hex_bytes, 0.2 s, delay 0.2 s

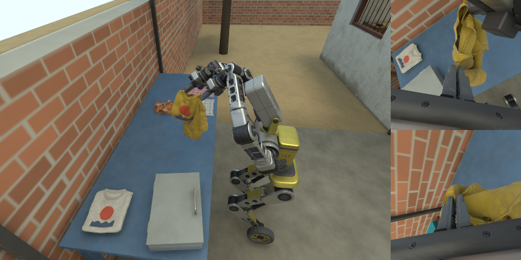R -69 562 999, -79 61 -11, 47 71 52, 5. L 31 539 892, -64 75 15, 65 42 63, 2. Base. Camera 1013, -1 65 76, 100 1 0

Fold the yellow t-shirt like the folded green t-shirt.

7CA86D7B378581F8ADFFF7A88038057C285C8E9F8F800800800
